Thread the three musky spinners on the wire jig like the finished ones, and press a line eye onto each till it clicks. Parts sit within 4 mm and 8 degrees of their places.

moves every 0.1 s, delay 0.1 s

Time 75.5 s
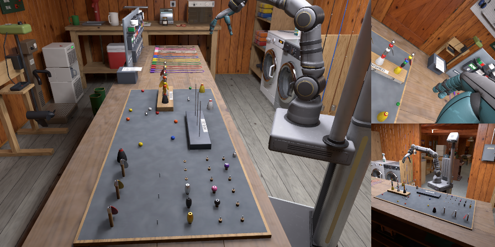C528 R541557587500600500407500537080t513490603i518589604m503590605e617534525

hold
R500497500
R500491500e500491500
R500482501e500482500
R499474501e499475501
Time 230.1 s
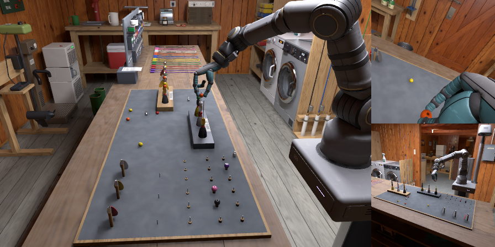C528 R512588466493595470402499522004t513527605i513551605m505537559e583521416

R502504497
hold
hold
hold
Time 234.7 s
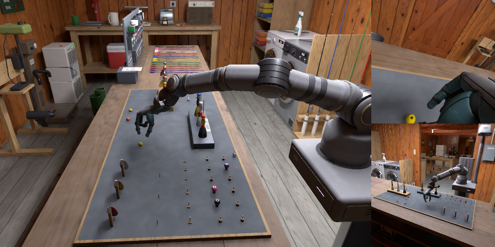C528 R460623459484595473415500552013t512521605i513558606m505537562e553559417

hold
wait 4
R501499501
hold
hold
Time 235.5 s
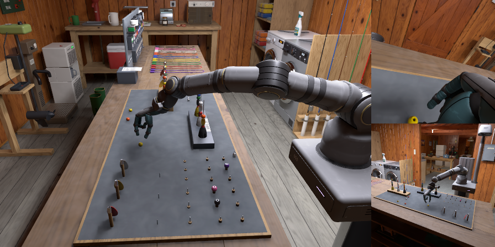C528 R459625459484595473415500552013t512521605i513558606m505537562e552560417

R500500501
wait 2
R499506498
R498513497
R497517496
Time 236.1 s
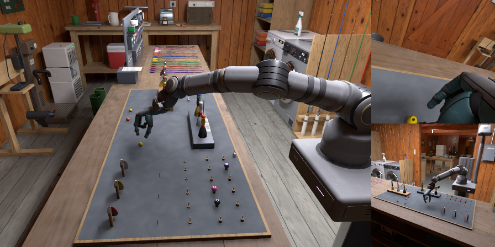C528 R459625459484595473415500552013t512521605i513558606m505537562e552560417

R497516496
R498513497
R498510497t500504500i500497500
R499506498t500506500i500494500
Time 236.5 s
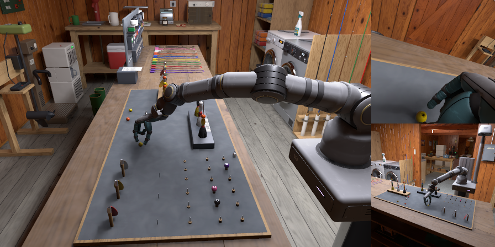C528 R458631457484595474415500552013t512521605i513558606m505537562e552563417

R499504499
Rt500505500i500494500
Rt500505500i500494500
Rt500506500i500494500
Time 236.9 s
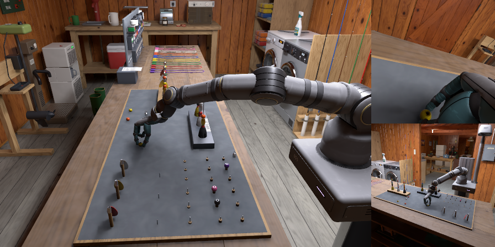C528 R457633457484595473415500552007t512525605i513553606m505537562e551565417

Rt500504499i500496499
Rm500500499
R500500500m500500498
R502496500i500498499e500500494
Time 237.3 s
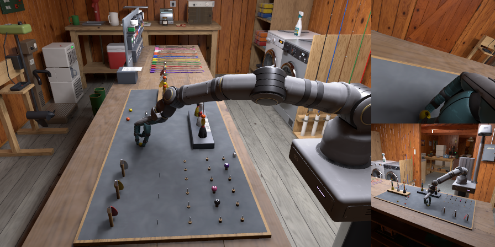C528 R457632457484595473415500552005t513526605i513551606m505537562e551565418

R504490501e501495494
R510481502
R517473503500498500500
R527466504500495500500
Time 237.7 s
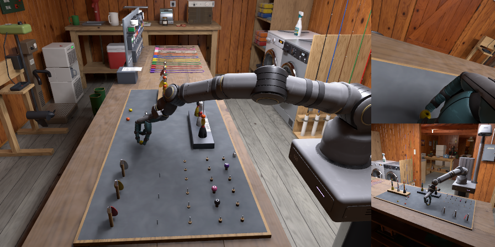C528 R459630457484595474415500552005t513526605i513551606m505537560e552562416

R535461505500491499500
R542458507500488499500
R547456508500486499500
R549456508500484500500e526459503
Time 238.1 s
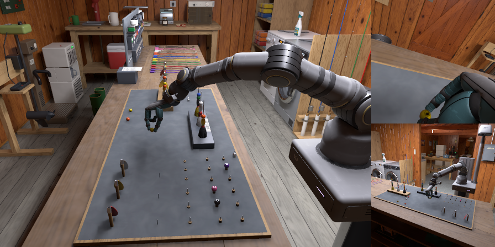C528 R470616459486595472410500544005t513526605i513551606m505537560e558548414

R551456508500482500500e526464505
R552459508499481499500
R553461509499481499500
R552466509499483499500
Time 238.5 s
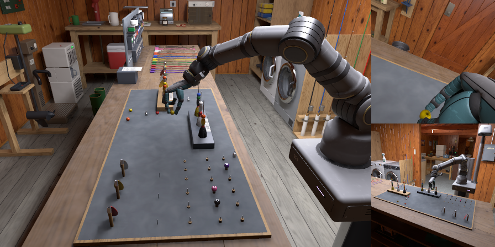C528 R486602461491595471404499527005t513526605i513551606m505537560e567533415

R549470508500485499500
R543478507500489499500
R535486506500493499500e517487502
R524495504
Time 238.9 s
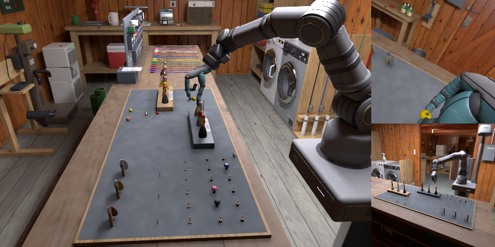C528 R507590464498595469400499506005t513526605i513551606m505537560e578525418

R513502502
hold
hold
R500501501
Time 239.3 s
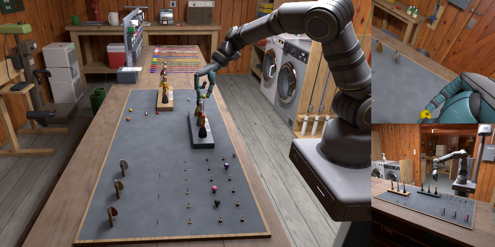C528 R513589465499595469400500503005t513526605i513551606m505537560e580522418

hold
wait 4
R499502501
R499503501
R499505500
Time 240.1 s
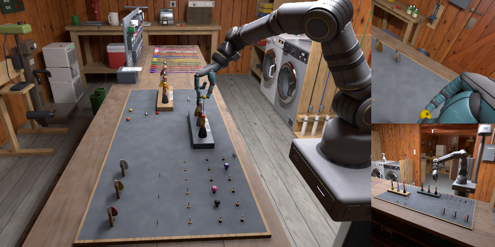C528 R513590465499595469400500503005t513526605i513551606m505537560e580523419

R500507500
R500510500
R500515500
R500520500
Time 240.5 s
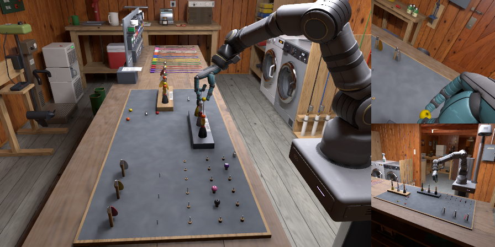C528 R513592465499595469400500503005t513526605i513551606m505537560e579523419

R500523500
R500524500t500502499m500500499
R499520500t500501500i500499500
R500515500t500499500i500501500m500500501
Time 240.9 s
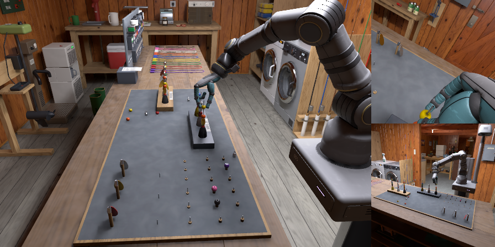C528 R513599465499595469400500503005t513526605i513551606m505537560e576525420

R500509500t500499500i500502500m500500501
R500505500t500498500i500502500
Rt500497500i500503500
Rt500495500i499506500
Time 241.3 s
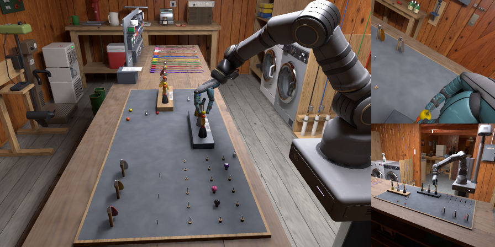C528 R513604465499595469400500503007t512525605i513553606m506537561e575526420

Rm500500501
Rt500498500i500503500
Ri500501499
R499499501m500500501
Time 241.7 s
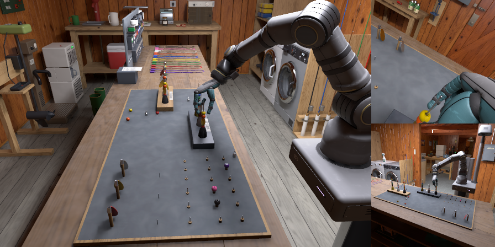C528 R513604465499595469400500503014t512520605i512558606m506537561e575527420

R500493503
R500486504e502499498
R498481501
R496480496t500503499i500498500
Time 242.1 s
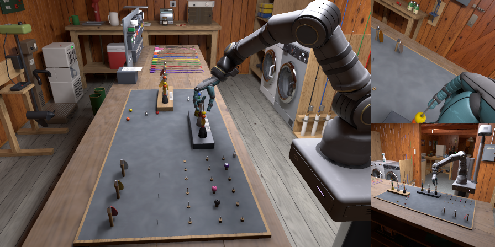C528 R513601466499595469400500503014t512520605i513558605m506537562e575526420

R492481490t501504499i501499500
R489483486500502500500t501504499m500500499
R482485481500504500500t500502500i500498500m499500500
R475486477500505500500t500501500m500500499
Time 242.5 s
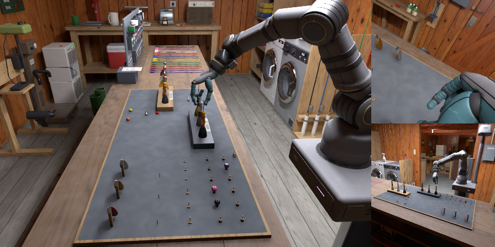C528 R510595462499595469400500505010t513524604i513557605m506537562e578524418

R464489472500508500500m500500499
R454493469500510500500m500500501
R448500466500512500500t500502500i500498500m500500501e485514478
R447506465500512501500m500500499e481519477
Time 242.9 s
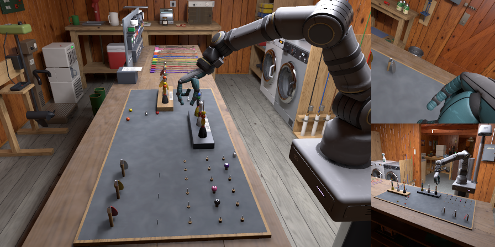C528 R497591452496595469401501515009t513524604i513555605m505537562e578524413

R448512464500512501500t500501500i500499500m500500501e479522477
R449516464500512501500t500498500e479525479
R451521464500512501500t500498500m500500501e478528480
R453524464500511501500e478532481
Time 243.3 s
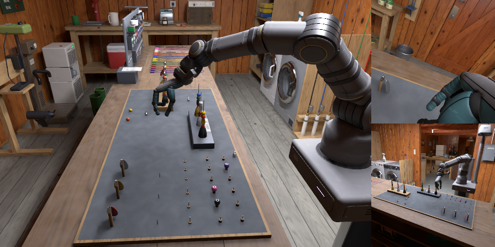C528 R477595439491595470404501529008t513525604i513554605m505537562e570532405

R455527463500509501500
R456529463500508500500
R460529465500507500500
R466527468
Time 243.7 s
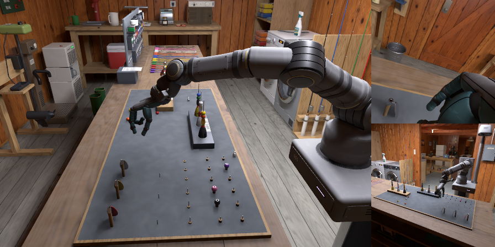C528 R461605425488595472408501540009t513524604i513554605m505537562e562545399

R475525475500503501500
R483524481500501501500
R491520489
R495515494
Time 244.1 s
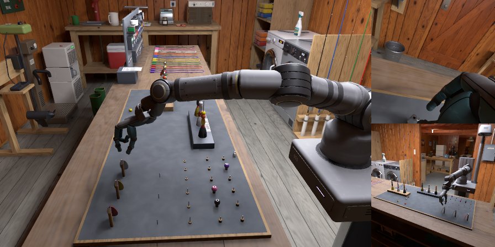C528 R452614416487595472410500543009t513524604i513554605m505537562e557557397

R498509498
hold
hold
hold
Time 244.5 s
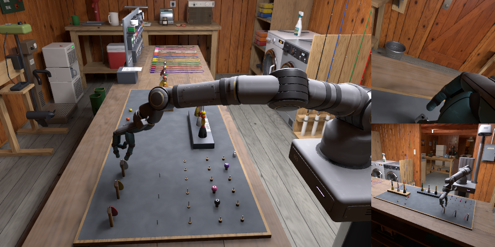C528 R451618415487595472410500543009t513524604i513554605m505537562e556559397

R501503500
R501507499
R500508499
R500507499t500502500i500498500
R500504499t500504500i500496500
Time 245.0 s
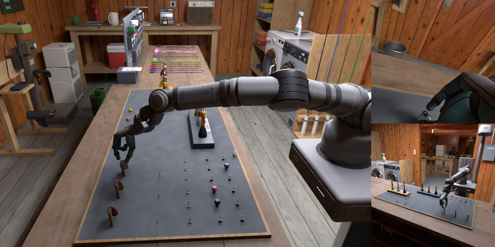C528 R451620414487595472410500543009t513524604i513554605m505537562e556560397

R500503499
Rt500504500i500496500
Rt500504500i501496500
Ri501496500
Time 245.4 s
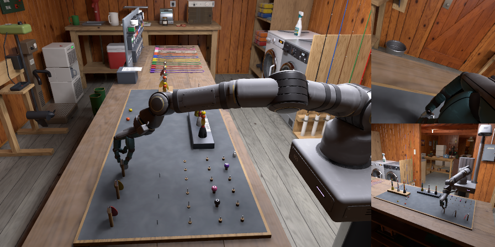C528 R451621414487595472410500543004t513527604i513551605m505537562e556561397

R500499501t500504500i501495500
Rt500501500i500499500
Rt500502499i500497499m500500499
R500495501m500500498
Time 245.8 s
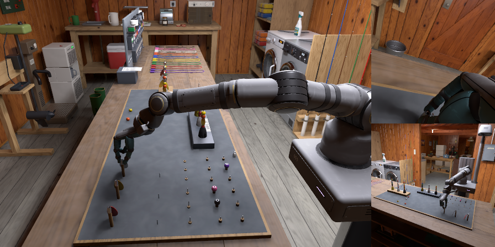C528 R451621414487595472410500543000t513530605i514548606m505537562e556561397

R501489501t500504499i500495499m500500497
R503484504
R507481508m500500498e505489497
R513479515t500504499
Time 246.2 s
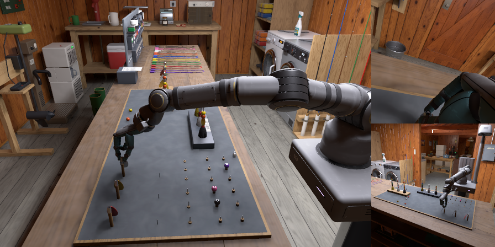C528 R451618414487595472410500543000t513530604i513548606m505537560e556559397

R519476523501500500500
R526473532
R532472538502500500500
R536472542503500500500
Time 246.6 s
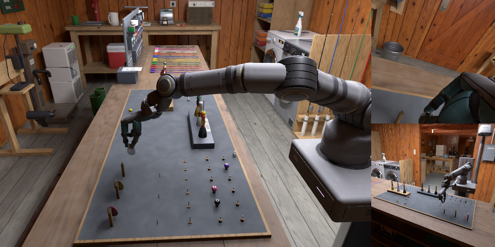C528 R457610422486595473410499543000t513530604i513548606m505537559e560551396

R538473544504500500500e519468505
R539474546504500500500e518471507
R539476547504500499500
R539477548504500499500
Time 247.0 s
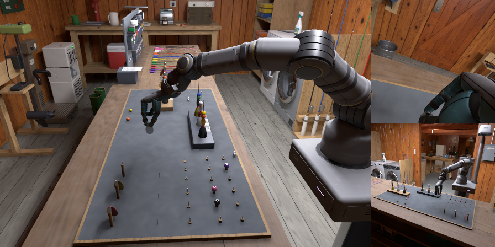C528 R471600438485596477410497543000t513530604i513548606m505537559e567538399

R538479548505500500500
R539481548505500500500
R540484548504500500500
R540486549504501500500e514486516
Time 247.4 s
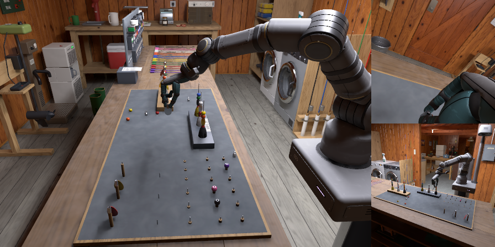C528 R485592455485597482410494543000t513530604i513548606m505537559e573529404

R540488548504501500500e512488516
R538491545504500500500e510491516
R535493541
R529497534502500499500
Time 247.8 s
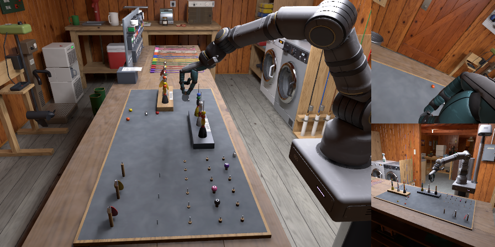C528 R498588470485598487410492543000t513530604i513548606m505537559e578524410

R523499528
R519501522
R515503518
R511506512
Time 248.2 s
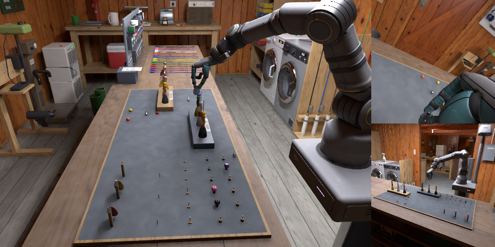C528 R510587483485598489410491543000t513530604i513548606m505537559e580523415

R506508507
hold
hold
hold
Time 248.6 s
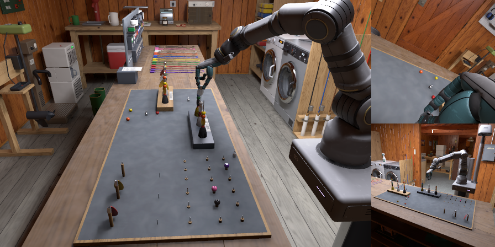C528 R513589487485598489410492543000t513530604i513548606m505537559e580523418

hold
hold
hold
R499501500
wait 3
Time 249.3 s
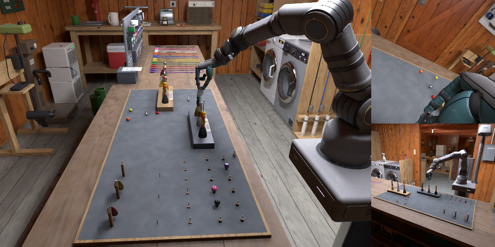C528 R513589487486598489410492543000t513530604i513548606m505537559e580523418

R500500499503500500500
R500501498506500499500
R500503498
R499504499503500499500
R499505501
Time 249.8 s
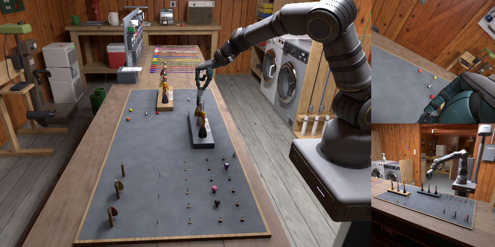C528 R513590486486599494410490542000t513530604i513548606m505537559e581523416

R499505500
R500504500
hold
hold
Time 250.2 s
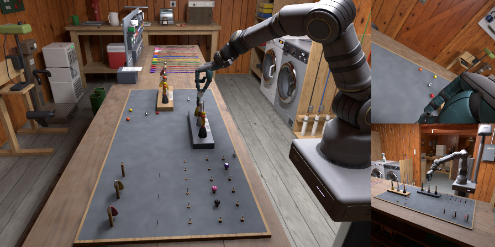C528 R512592486487599495410490542000t513530604i513548606m505537559e580523416

hold
R500505501
R500510501
R500516500
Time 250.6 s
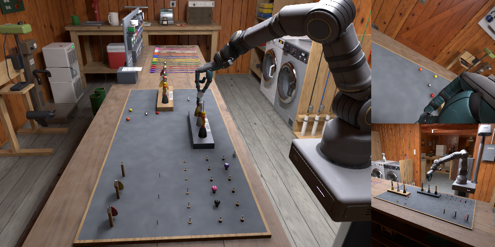C528 R513592486487599495410490542000t513530604i513548606m505537559e580523416

R499519500e491506501
R499519500
R500516501t501503500
R500510500t500501500i500499500
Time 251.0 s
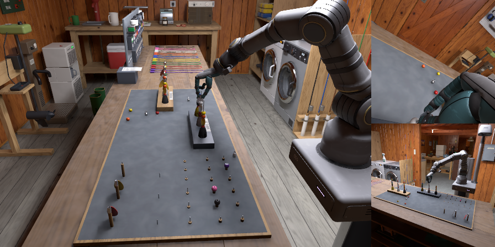C528 R512599486487599495410490542000t513530604i513547606m505537559e577525417

Rt500499500i500501500
R500501500i500502500
Rt500498500i500502500
Rt500497500i500503500
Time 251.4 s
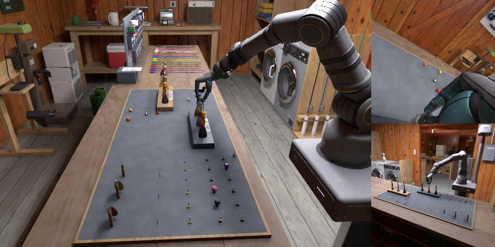C528 R513601486487599495410490542001t513529605i513549606m505537559e577525417

Rt500494500i499507500m500500501
Rt500496500m500500502
Ri499504500
Rm500500502
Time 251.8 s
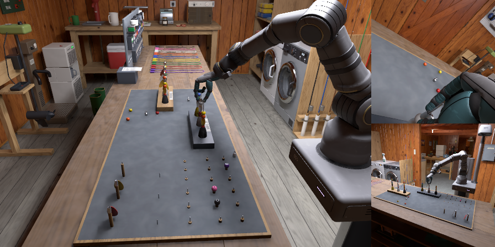C528 R513601486487599495410490542008t513525605i513554606m505537559e577525417

Ri500500499
Rm500500502
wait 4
R500494501
R501488500
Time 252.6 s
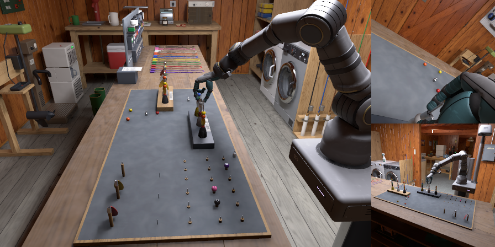C528 R513601486487599495410490542009t513524605i513555605m506537563e577525417

R500483498
R497483494
R491486487499500500500
R484490478498500500500
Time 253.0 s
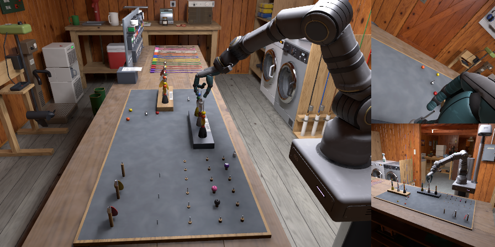C528 R512596485487599495410490542009t513524605i513555605m506537563e579524416

R476493467495500501500
R471496459492500503500
R468498453490499504500e498503486
R468501451488499504500
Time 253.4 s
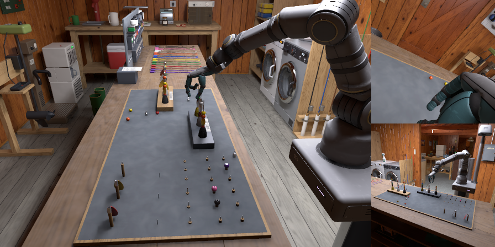C528 R503593473484598488410491543009t513524605i513555605m506537563e580523412

R467503449487499504500
R467505449486500504500
R468507449486500504500
R469510450485499505500
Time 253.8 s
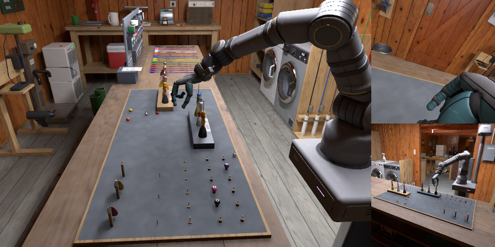C528 R491594454480594472410494544009t513524605i513555605m506537563e579525408

R469512450485499505500e488510492
R469514451486500505500e486513491
R469516450487500504500
R469517451487499504500
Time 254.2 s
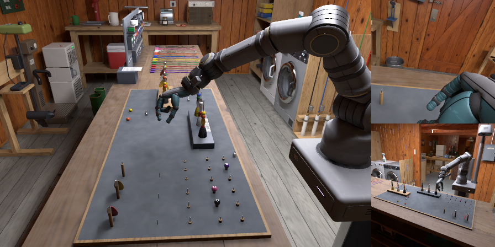C528 R480599435475586456410496544009t513524605i513555605m506537563e575528405

R468518452488499504500
R468519453489500504500
R468520452490500504500
R469521452491500503500
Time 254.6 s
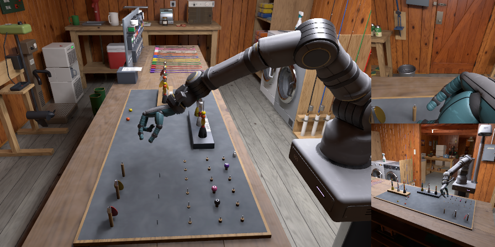C528 R468605416472578444410499544009t513524605i513555605m506537563e569535402

R470521455493500502500e483528488
R473521459496500502500
R478520465498500501500
R484519473
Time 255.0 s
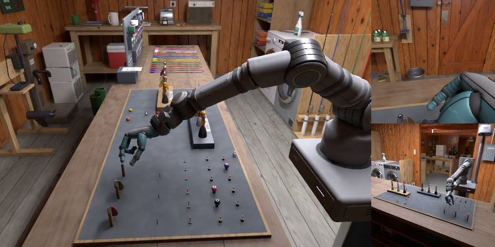C528 R457613400470572438410500543009t513524605i513555605m506537563e562544399

R489515482
R494511489
R497506494
hold
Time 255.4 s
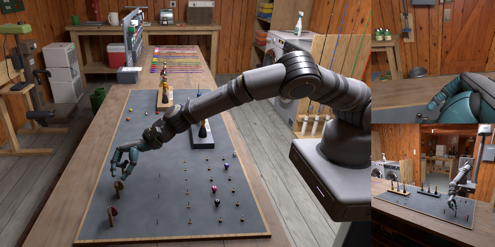C528 R453619393470572438410500544009t513524605i513555605m506537563e560551397

hold
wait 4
R500499502
hold
hold
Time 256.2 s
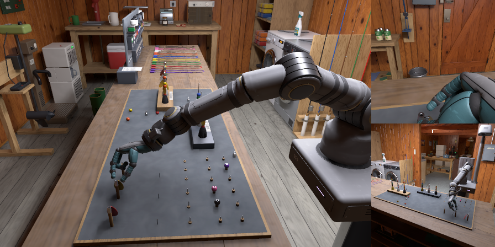C528 R453619393470572438410500544009t513524605i513555605m506537563e559551396

hold
R500502498
R499505496
R498506495
R498505496t500504500i500498500
